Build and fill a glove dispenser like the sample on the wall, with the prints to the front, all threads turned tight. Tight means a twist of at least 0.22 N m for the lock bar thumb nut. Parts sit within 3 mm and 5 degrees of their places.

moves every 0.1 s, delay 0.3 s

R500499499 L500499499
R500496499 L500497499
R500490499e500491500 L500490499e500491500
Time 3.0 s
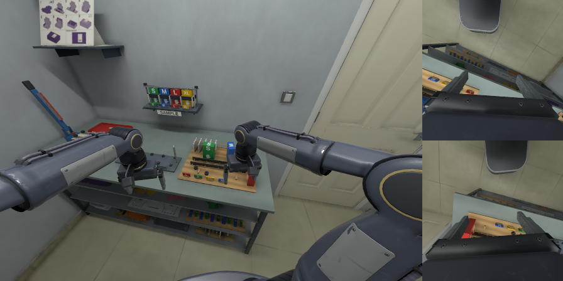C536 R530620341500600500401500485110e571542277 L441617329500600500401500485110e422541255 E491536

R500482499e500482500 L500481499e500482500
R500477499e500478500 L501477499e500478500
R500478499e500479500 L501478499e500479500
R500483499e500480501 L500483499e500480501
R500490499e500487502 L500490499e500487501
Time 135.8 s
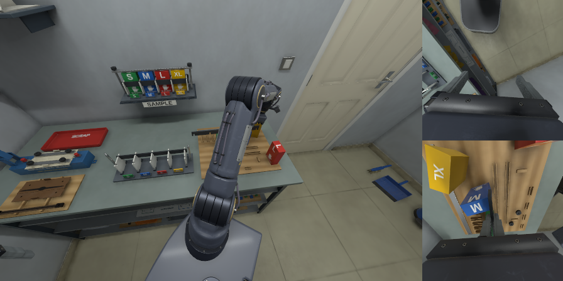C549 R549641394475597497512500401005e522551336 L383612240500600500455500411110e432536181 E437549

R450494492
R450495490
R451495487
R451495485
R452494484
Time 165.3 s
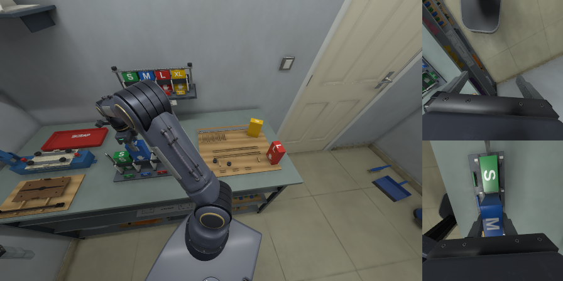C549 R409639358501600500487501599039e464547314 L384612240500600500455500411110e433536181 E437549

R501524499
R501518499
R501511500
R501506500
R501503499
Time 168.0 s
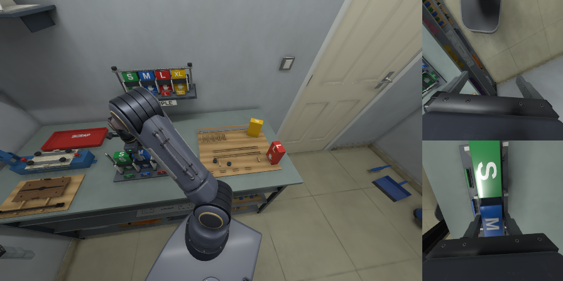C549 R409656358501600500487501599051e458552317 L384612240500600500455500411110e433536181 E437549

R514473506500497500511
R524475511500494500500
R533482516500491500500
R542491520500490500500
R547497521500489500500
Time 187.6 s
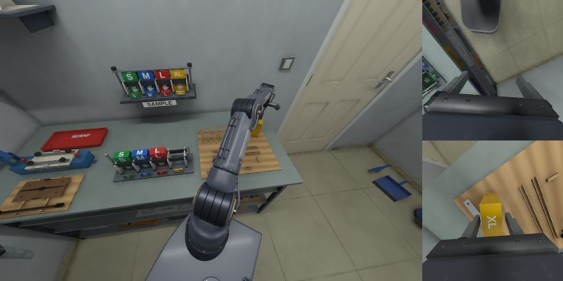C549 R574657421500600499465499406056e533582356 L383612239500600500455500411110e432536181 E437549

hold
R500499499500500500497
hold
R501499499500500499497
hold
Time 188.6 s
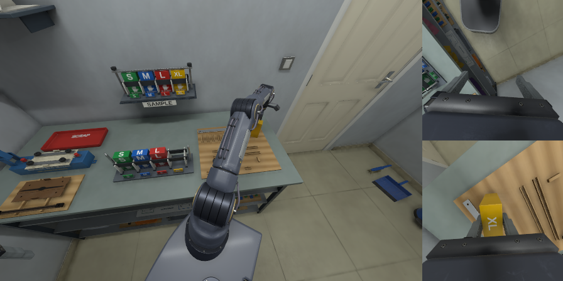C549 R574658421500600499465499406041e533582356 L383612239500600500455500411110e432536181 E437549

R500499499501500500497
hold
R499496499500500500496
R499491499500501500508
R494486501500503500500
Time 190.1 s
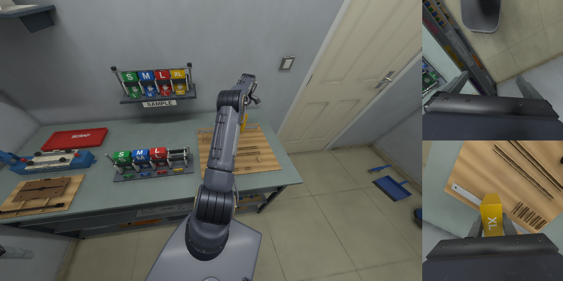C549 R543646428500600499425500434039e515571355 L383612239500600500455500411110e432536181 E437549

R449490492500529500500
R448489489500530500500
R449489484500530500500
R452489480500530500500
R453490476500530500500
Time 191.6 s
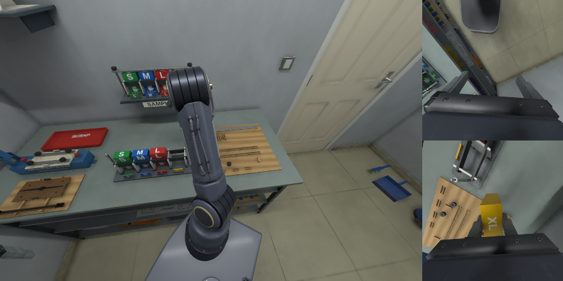C549 R468632394500600500439500579039e489541323 L384612240500600500455500411110e433536181 E437549

R481498457499521500500
R485501463499518500500
R490503474500512500500
R495503486500506500500
R498502493500503501500
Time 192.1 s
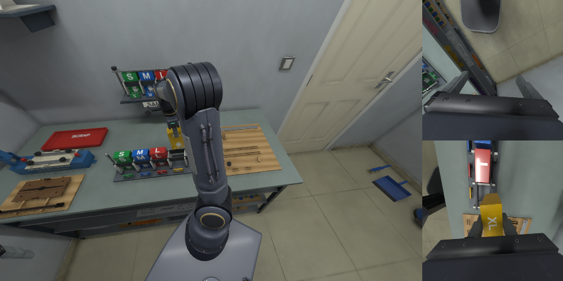C549 R455630370500600500478500597039e495536311 L384612240500600500455500411110e432536181 E437549

hold
R501500499500501500500
hold
hold
hold
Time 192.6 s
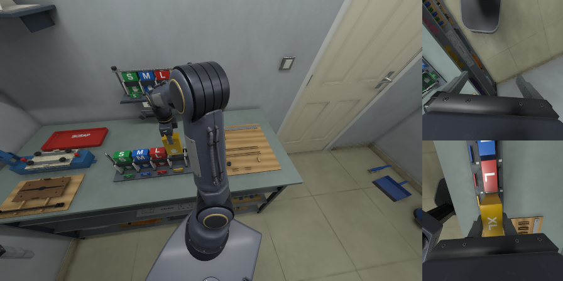C549 R453631364500600500487500599039e496535310 L384612240500600500455500411110e432536181 E437549

hold
hold
hold
R502499499
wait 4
R501503500
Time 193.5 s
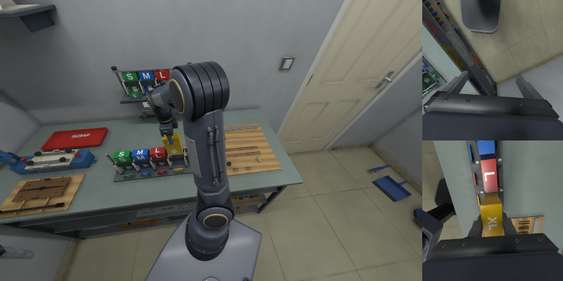C549 R453631364500600500487500599039e496535310 L384612240500600500455500411110e433536181 E437549

R501506500500499500500
R501509499
R501511499
R501515499
R501520499
R501525499
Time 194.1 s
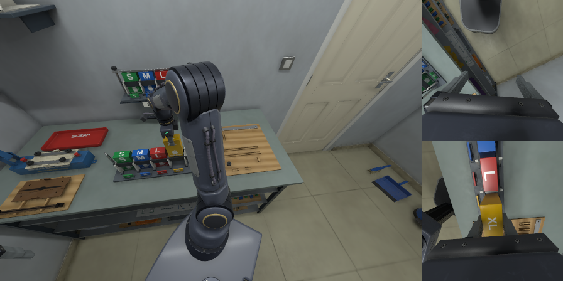C549 R453636364500600500486500599039e493536310 L384612240500600500455500411110e433536181 E437549

R501528499
R501528499
R501524500
R501516499
R501510499
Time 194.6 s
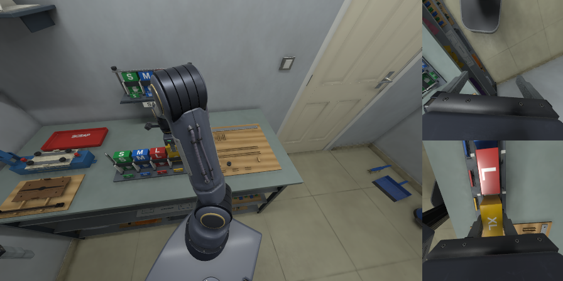C549 R453650364500600500486500599039e484539314 L384612240500600500455500411110e433536181 E437549

R500506499
R500503499
hold
hold
R501499499500500500512
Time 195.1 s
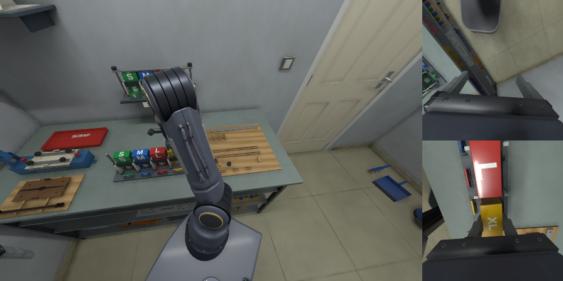C549 R453656364500600500486500599039e480541316 L384612240500600500455500411110e433536181 E437549

hold
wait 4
R501498500
R501494500
R502487499500499500497
R507478500500496501500
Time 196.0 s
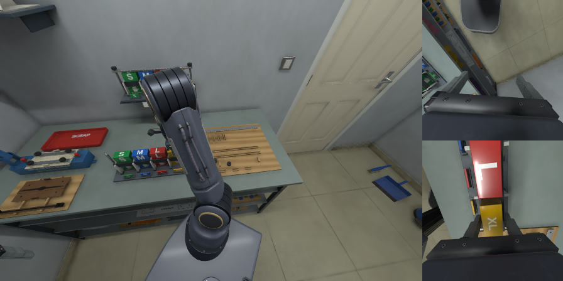C549 R453656364500600500486500599051e480541316 L384612240500600500455500411110e433536181 E437549

R513472502500492501500
R524471503499486502497
R534474505499480502500
R543484508499474502497
R547495510498470503500
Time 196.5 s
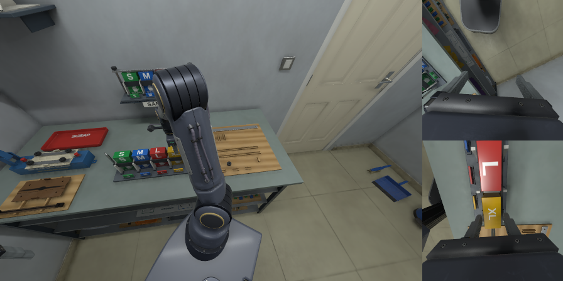C549 R457646365499600500478500597045e493537313 L384612240500600500455500411110e433536181 E437549

R548504511498468503500
R549510513498467502500
R549512514497467502500
R548512516497467502500
R547512517497466502500
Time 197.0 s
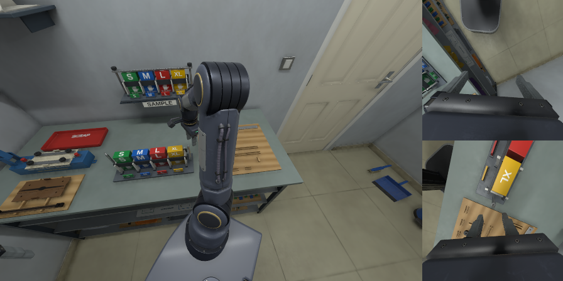C549 R481642370495600495432500573042e506537315 L383612240500600500455500411110e432536181 E437549

R546513519497466501500
R546513521497466500500
R546513522497467500500
R545513524497467500500
R544512525497467499500
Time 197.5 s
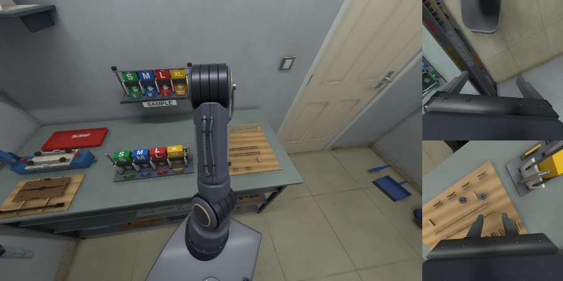C549 R506649380498599486402500519042e499544329 L383612240500600500455500411110e432536181 E437549

R544512527497466499500
R541512529497467499500
R540512531497467498500
R540512533498466497500
R538512535499467497500
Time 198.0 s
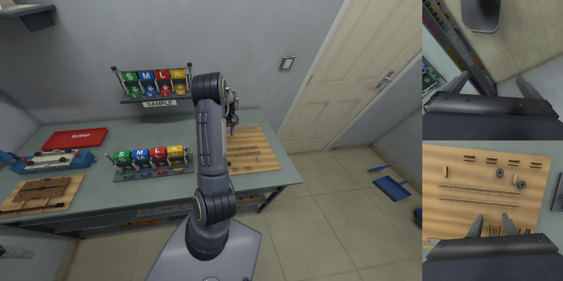C549 R530656394509598481409500458042e502558346 L383612240500600500455500411110e432536181 E437549

R537512537499467497500
R535511539499467497500
R535511541499467496500
R532512541500468496500
R529512541500469497500
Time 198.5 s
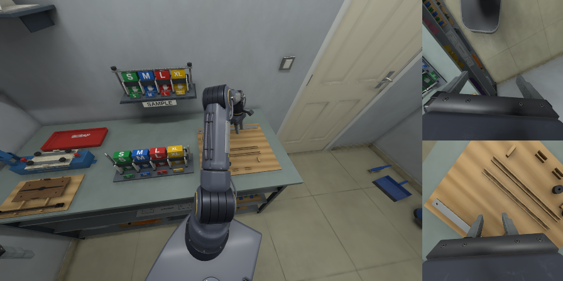C549 R551664414524596486451500413042e510575358 L383612240500600500455500411110e432536181 E437549

R524511534501475497500
R518510527501481497500
R510508518501487498500
R505506509501493499500
R502502503
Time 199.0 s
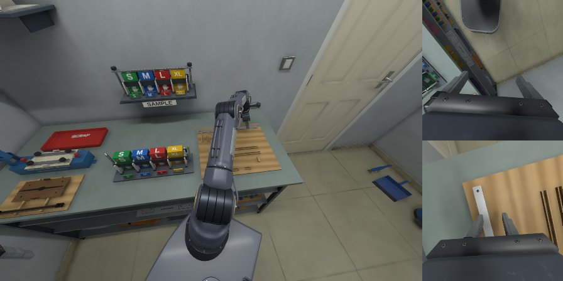C549 R567671434533594500502499400042e520595364 L383612239500600500455500411110e432536180 E437549

hold
hold
hold
hold
hold
R500498498
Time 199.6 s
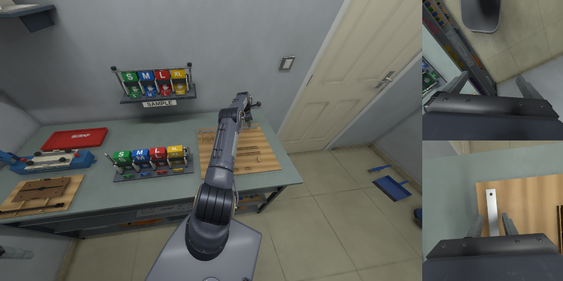C549 R569673438534594504512500401042e522599365 L383612239500600500455500411110e432536181 E437549

hold
R500498499
hold
hold
hold
hold
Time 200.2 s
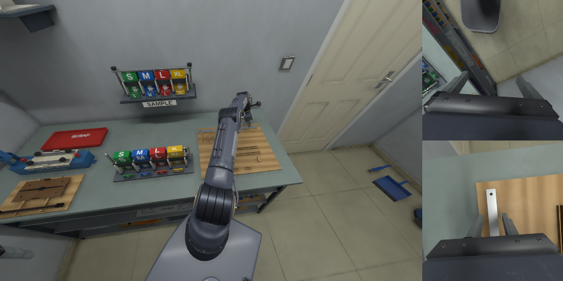C549 R569673438534594504511500401042e522598365 L383612239500600500455500411110e432536181 E437549

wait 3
R495500498500500502500
R488501497500500504500
R479503496500500506500
R469505495499500508500
R461506494499500511500
R456507493498499513500
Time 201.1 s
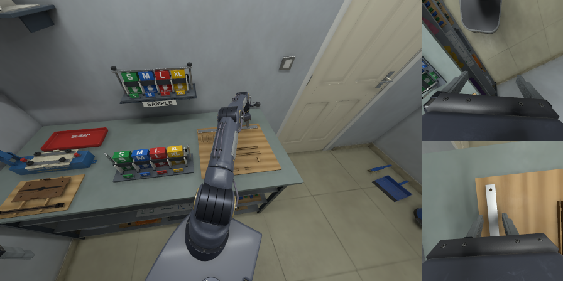C549 R564674438529596504511500401042e520596365 L383612239500600500455500411110e432536181 E437549

R455508492498499513500
R456508493499500512500
R464508494499500510500
R473508495499500508460e494501502
R484507497499500505460
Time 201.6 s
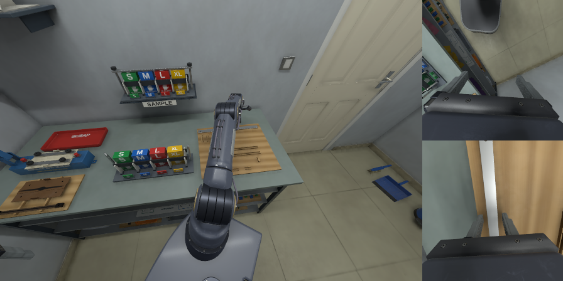C549 R541679435508600501512500401042e517591364 L383612239500600500455500411110e432536181 E437549

R493505498500500502460
hold
R500500499500500501460
hold
hold
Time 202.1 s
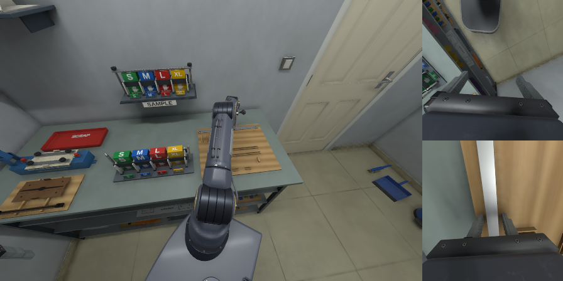C549 R533682434500600500512500401026e515591364 L383612239500600500455500411110e432536181 E437549

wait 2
R499494498
R497488496
R490481492
R482477487
R472476481
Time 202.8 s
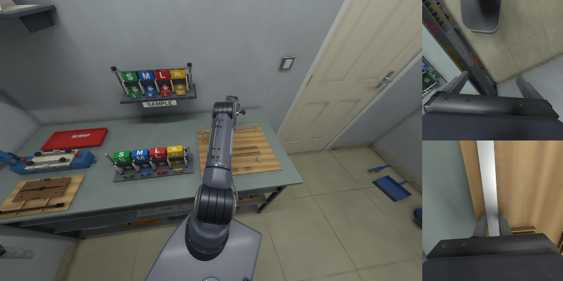C549 R532681433499600500512500401025e515590364 L383612239500600500455500411110e432536180 E437549

R465478475
R460480472
R458482471
R458482471
R457482471
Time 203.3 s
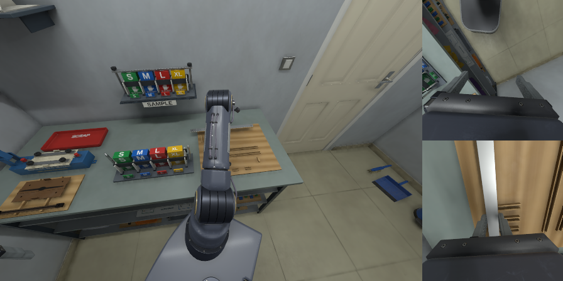C549 R516670423500600500512500401025e507571356 L383612239500600500455500411110e432536181 E437549

R459482471
R459482471
R459482471
R458482471
R458483472500499500500
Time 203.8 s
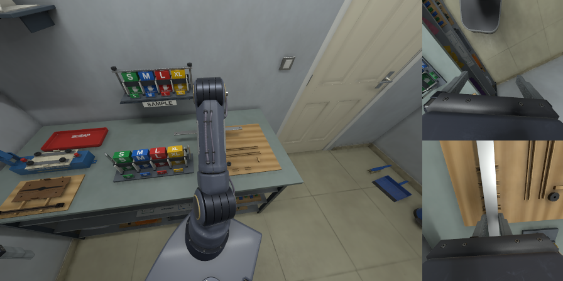C549 R493661407500600500512500401025e499556344 L383612239500600500455500411110e432536181 E437549

R458483472
R457482470
R459482471
R458483471
R458483472
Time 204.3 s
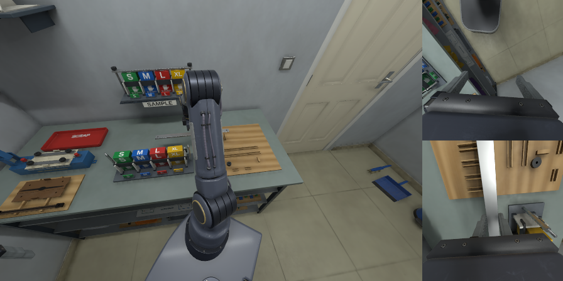C549 R469652392500600500513500401025e494547334 L384612240500600500455500411110e432536181 E437549

R458483471
R459483471
R459483472
R458484472e484498490
R459487471
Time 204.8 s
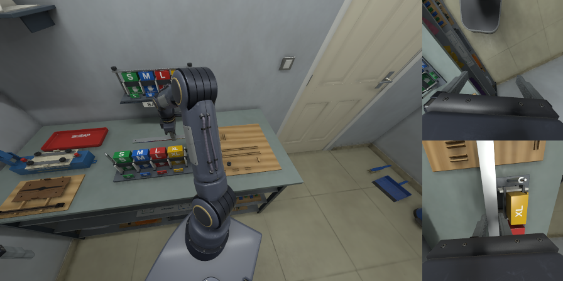C549 R446643377500600500513500401025e490543327 L384612240500600500455500411110e433536181 E437549

R460491472
R466496476
R474500482
R484503489
R493503494
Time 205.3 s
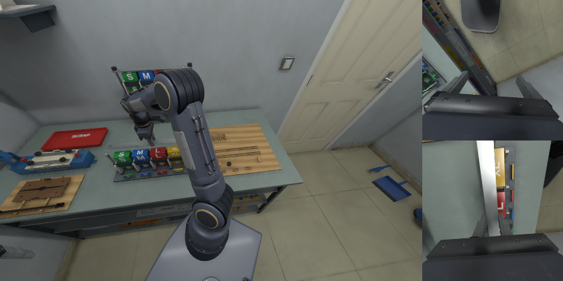C549 R424638363500600500513500401025e481543323 L384612240500600500455500411110e433536181 E437549

R498501497
hold
hold
hold
hold
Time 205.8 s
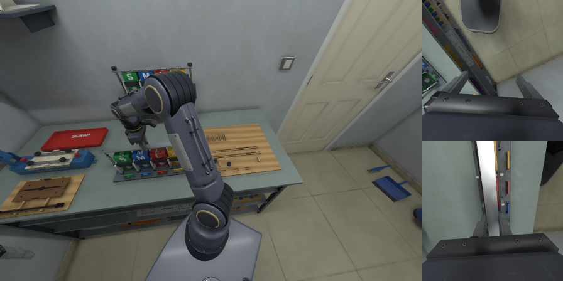C549 R419640359500600500513500401025e478544322 L384612240500600500455500411110e433536181 E437549

hold
R502499500
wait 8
R501502499
R502506499
R502507499500499499500
R501506499
R501505499500500500500
